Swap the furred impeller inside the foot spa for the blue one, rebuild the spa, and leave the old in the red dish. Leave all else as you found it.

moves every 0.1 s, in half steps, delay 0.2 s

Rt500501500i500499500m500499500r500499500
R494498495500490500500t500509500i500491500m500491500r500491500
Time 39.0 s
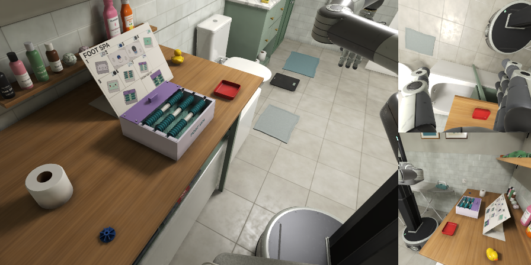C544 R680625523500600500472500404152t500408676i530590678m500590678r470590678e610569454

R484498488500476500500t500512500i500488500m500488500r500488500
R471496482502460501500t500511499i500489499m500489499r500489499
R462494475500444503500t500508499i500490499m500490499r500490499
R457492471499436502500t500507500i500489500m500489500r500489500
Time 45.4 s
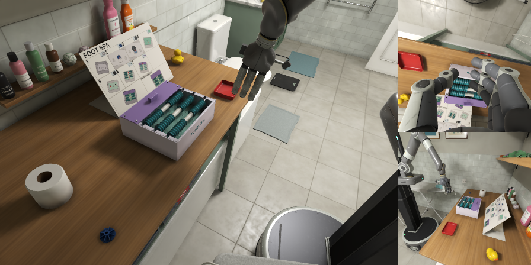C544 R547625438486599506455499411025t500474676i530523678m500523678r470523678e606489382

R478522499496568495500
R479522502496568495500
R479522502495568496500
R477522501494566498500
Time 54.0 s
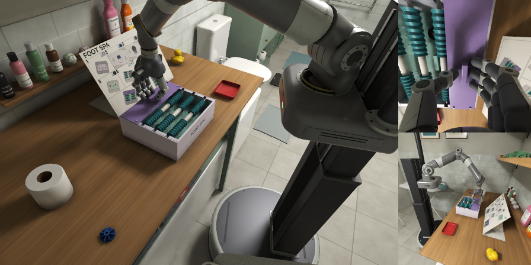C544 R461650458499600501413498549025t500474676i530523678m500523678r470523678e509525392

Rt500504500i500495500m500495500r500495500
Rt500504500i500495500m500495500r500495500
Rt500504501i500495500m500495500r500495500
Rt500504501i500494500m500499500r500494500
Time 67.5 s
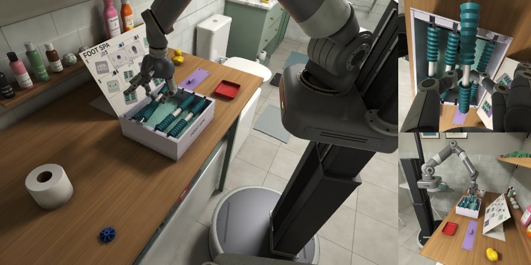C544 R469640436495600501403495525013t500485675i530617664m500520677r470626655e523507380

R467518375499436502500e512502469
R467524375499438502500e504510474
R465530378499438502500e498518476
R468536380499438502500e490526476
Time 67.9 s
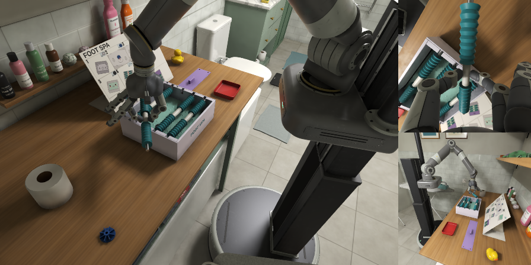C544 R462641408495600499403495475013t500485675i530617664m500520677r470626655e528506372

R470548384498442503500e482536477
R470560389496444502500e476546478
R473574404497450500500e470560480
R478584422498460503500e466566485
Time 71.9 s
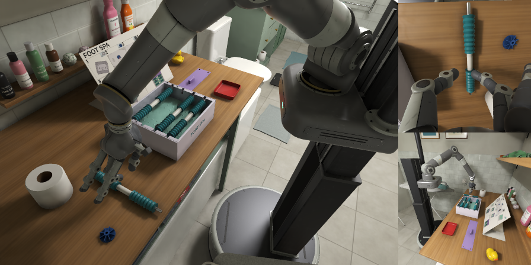C544 R454656373494600493436491424027t500475675i530625657m500524677r470624658e524515365

R547460606498558499500m500501501e525458523
R547466609498560499500t500499500
R549472610500560500500r500504496
R549474610502560501500
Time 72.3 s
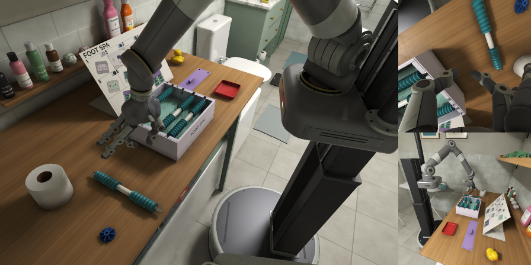C544 R464647396491599495409489460028t500474676i530624657m500524678r470622659e530504372

R549480610500562500500e507484518
R549484610501562498500
R548490611501560498500
R547496609502558501500
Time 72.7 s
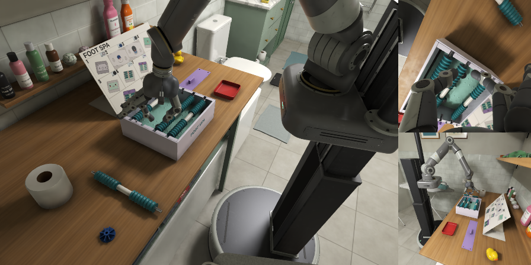C544 R475642421489599500401489507028t500473676i530625657m500524678r470622659e532499377

R542510595502552501500e477512521
R533522574503542500500
R518532543503524500500
R507534518500510500500
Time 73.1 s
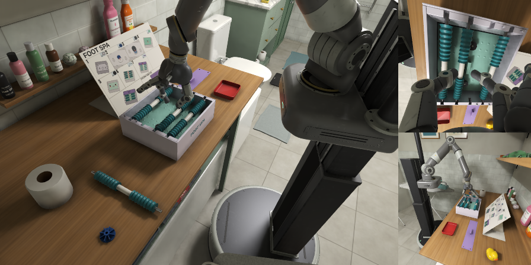C544 R484643441489599504410488542028t500473676i530625657m500524678r470622659e529500382

R504522505
hold
hold
hold
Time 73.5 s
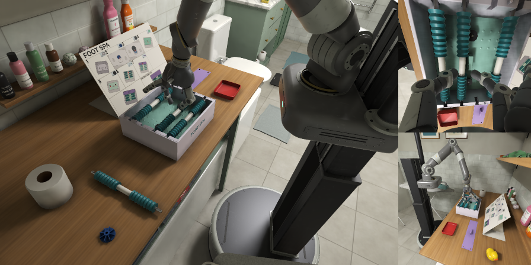C544 R485649445489599505414488549028t500473676i530625657m500524678r470622659e524504385

R500528500
R499554502
R499552502
R500536500502500501500
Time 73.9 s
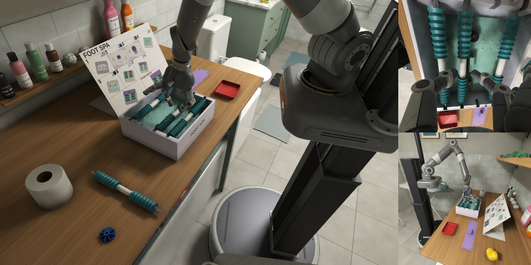C544 R485655445490599505413488549028t500473676i530625657m500524678r470622659e521508387

R503518500e491514496
Re498508493
hold
hold
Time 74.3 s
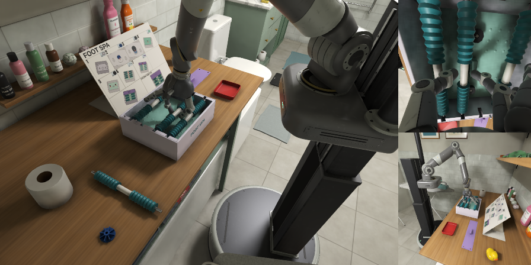C544 R486660445489599506413488549028t500473676i530625657m500524678r470622659e518511388

Rt500507500i500502499m500496501r500503497
Rm500491497
Rt500508500m500491497
Rt500506500m500491497r500503497
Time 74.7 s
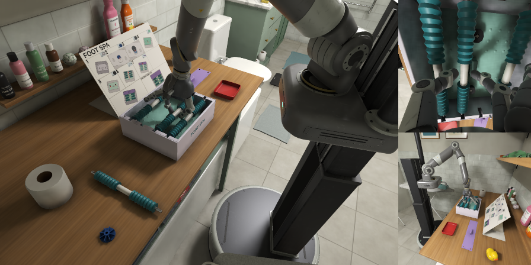C544 R486660445489599506413488549024t500476676i530626656m500523679r470622660e518511388

Rt500507500m500491497
Rt500508500r500503497
Rt500509499r500503497
Rt500511497
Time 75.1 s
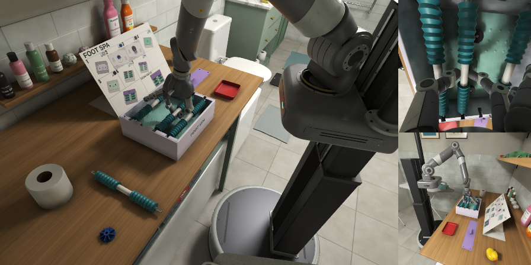C544 R486659445489599506413488549013t500480677i530626655m500517677r470621661e518511388

Rt500513495r500503497
Rt500512494r500503497
hold
hold
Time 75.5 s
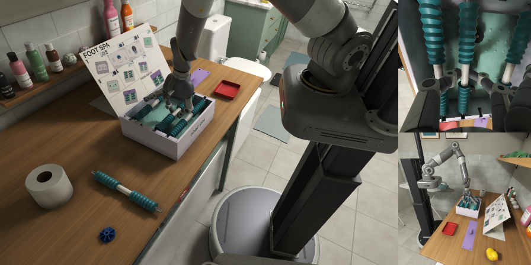C544 R486660444489599506413488549013t500483677i530626655m500518677r470619662e518511388

R496470502
R496442502
R497428500
R498432493500496500500
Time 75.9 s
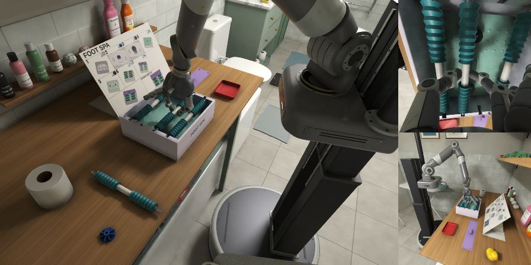C544 R486655444489599506413488549013t500483676i530626655m500519677r470618663e520510387

R487444471500480497500
R476458445500464497500
R466474421500450497500e529482474
R460486406500438497500e520488475
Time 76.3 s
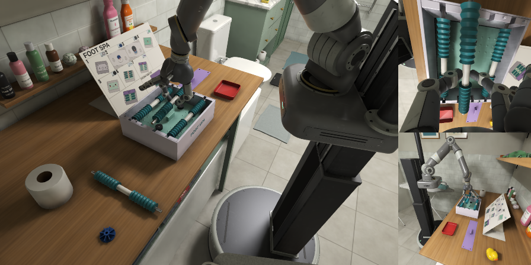C544 R483642440489599505409488539013t500484675i530626655m500520678r470618663e529500383

R456496401500434497500e513494479
R456504401500434497500e505502484
R457512402498434499500e497510483
R459518401498436499500e492516484
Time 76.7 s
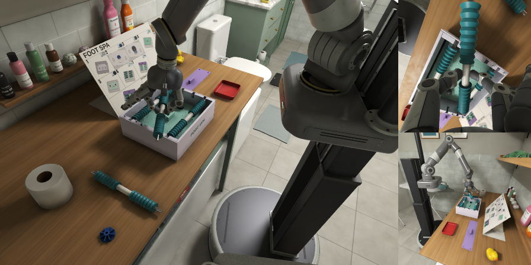C544 R473640416490600499401490487013t500484675i530626655m500520678r470618663e534498377

R457526399500436500500e483522485
R456536401500436500500e476532482
R459552403500436500500
R460566409500440500500
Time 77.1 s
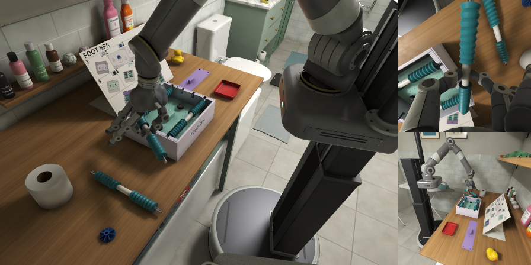C544 R465644396492600495417491445013t500484675i530626655m500520678r470618663e532501374

R467582426500452500500
R477594446500464500500
R487584471499480502500e462562495
R495562489e473544500
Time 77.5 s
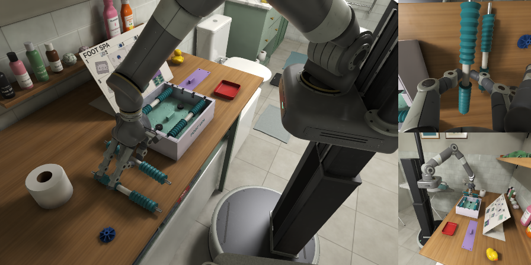C544 R457661378497600494447493416013t500485675i530626655m500520678r470618663e523514370

R500530500e486520505
R500508503
R500498503499500502500
R500498503
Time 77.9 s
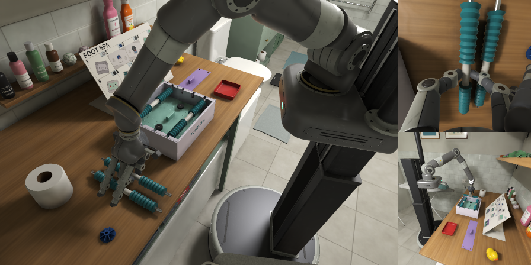C544 R456672375496600493451492413013t500485675i530626655m500520678r470618663e517524369

hold
hold
hold
R502510501
R503520502
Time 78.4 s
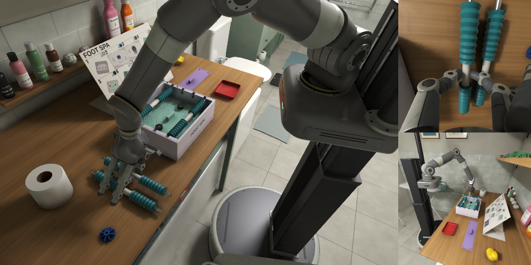C544 R456672375496600493452492413013t500485675i530626655m500520678r470618663e516524369

R502524501
R500520500
R500510500
hold
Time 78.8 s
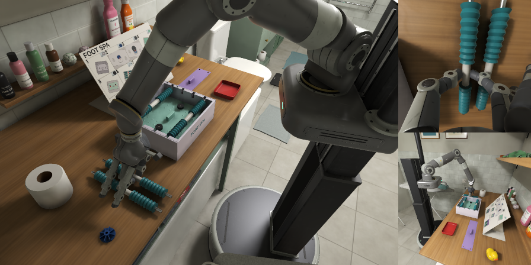C544 R456676376496600493452492413013t500485675i530626655m500520678r470618663e515526370

hold
Rt500493500m500504500r500503497
Rt500494499m500504499
Rt500495498
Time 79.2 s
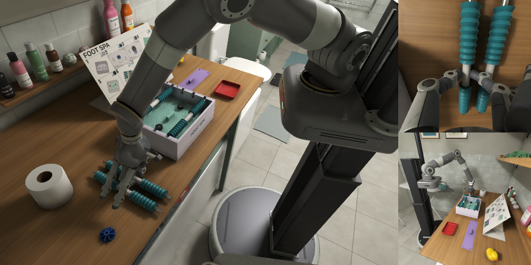C544 R456677375496600493452492413013t500485675i530626655m500520678r470618663e514527370

Rt500494499m500504499r500503497
Rt500497501m500506501r500503497
Rt500499501m500506501
Rt500500501r500504497
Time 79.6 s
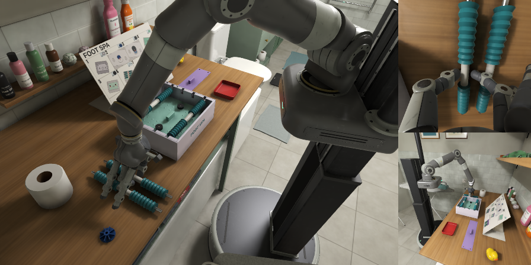C544 R456677376496600493452492413025t500478674i530626655m500526677r470615665e514527370

Rr500504497
Rt500500501
Rr500503497
Rr500503497
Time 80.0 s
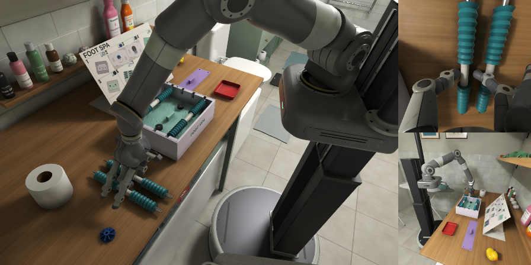C544 R456677376496600493452492413029t500477675i530626655m500530678r470617663e514527370

hold
R500496500t500496500i500498502m500497500r500507494
R500472500m500496501
R500444503
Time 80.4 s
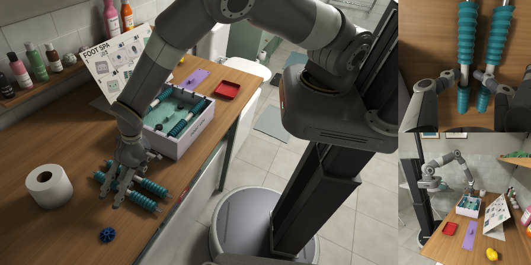C544 R456677376496600493452492413029t500477676i530626655m500530678r470621660e515527370

R501424508498504499500m500501500
R503416520498512499500m500498500e533444502
R502418548496526502500e532442514
R505424578494542505500
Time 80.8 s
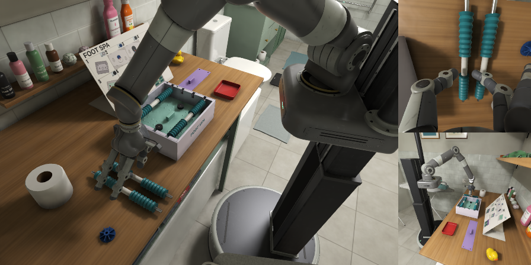C544 R456664377496600492450491414030t500474676i530625657m500527678r470625657e518519371

R507436602492554507500
R509448610492560507500m500499500
R509458613492562507500
R509466613494562508500e513472539
